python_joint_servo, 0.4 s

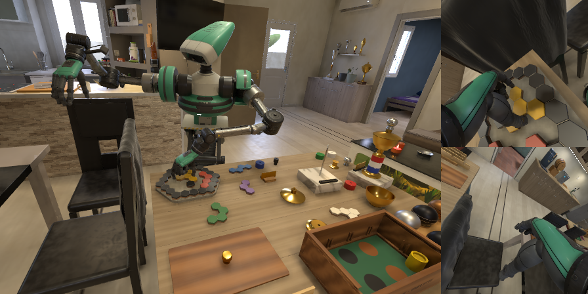R joints -17 92 55 101 90 -83 13, 465 -452 370, 0 0 -100, 100 0 0, 96, tips 15 -12 123, 21 106 124, 4 106 125, -13 107 122, -28 104 102. L joints 71 28 -84 100 66 -49 0, 438 -74 32, 0 -1 -100, -31 95 -1, 51, tips 15 -2 125, 15 -91 125, 6 -44 74, -10 -40 64, -21 -39 59. Torso joints 238. Base. Camera 1247 59 551, -91 3 -41, 1 100 5
right.servo_j([-0.298, 1.609, 0.961, 1.763, 1.569, -1.450, 0.228])
right.gripper.move(0.096)
right.move_thumb(0.015, -0.012, 0.123)
right.move_index(0.021, 0.106, 0.124)
right.move_middle(0.004, 0.106, 0.125)
right.move_ring(-0.013, 0.107, 0.122)
right.move_little(-0.028, 0.104, 0.102)
left.servo_j([1.235, 0.495, -1.474, 1.753, 1.153, -0.861, -0.002])
left.gripper.move(0.051)
left.move_thumb(0.015, -0.002, 0.125)
left.move_index(0.015, -0.091, 0.125)
left.move_middle(0.006, -0.044, 0.074)
left.move_ring(-0.010, -0.040, 0.064)
left.move_little(-0.021, -0.039, 0.059)
torso.move(0.238)
base.move(0.000, 0.000, 0.000)

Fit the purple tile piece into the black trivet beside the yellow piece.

right.servo_j([-0.297, 1.610, 0.962, 1.764, 1.569, -1.451, 0.229])
left.servo_j([1.283, 0.681, -1.435, 1.849, 1.321, -0.883, -0.171])
left.gripper.move(0.038)
left.move_thumb(0.015, -0.009, 0.125)
left.move_index(0.015, -0.082, 0.125)
left.move_middle(0.006, -0.043, 0.075)
left.move_ring(-0.010, -0.040, 0.066)
